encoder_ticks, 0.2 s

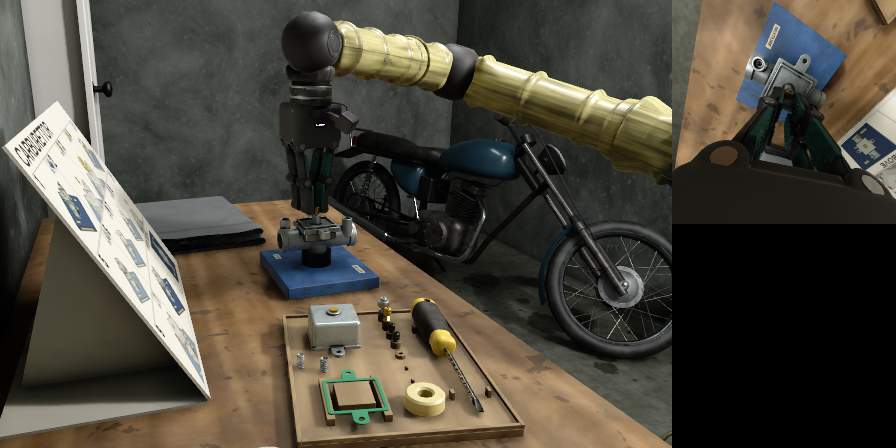R joints 111 51 82 105 104 95 -65, 715 -240 938, 1 0 -100, 88 48 1, 13. Torso joints 448. Camera 746 655 1164, -8 -96 -28, -100 8 1
3309,2630,2986,3245,3236,3126,1309,13,448

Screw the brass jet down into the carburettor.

3295,2621,3004,3233,3233,3133,1020,13,447
